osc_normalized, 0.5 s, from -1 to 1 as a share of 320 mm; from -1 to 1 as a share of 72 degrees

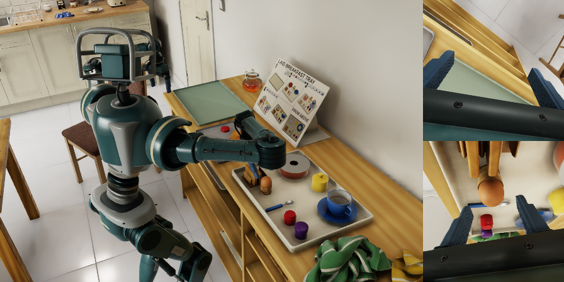R 337 -365 97, -6 -48 -87, 99 -14 1, 65. L 420 332 215, 0 0 -100, -1 100 0, 110. Base. Camera -560 -1049 976, 57 61 -55, 70 -71 -6

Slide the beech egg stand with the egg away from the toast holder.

[-0.003, -0.029, -0.030, 0.231, -0.038, 0.000, -0.18, 0.000, 0.000, 0.000, 0.000, 0.000, 0.000, -1.00, 0.000, 0.000, 0.000]
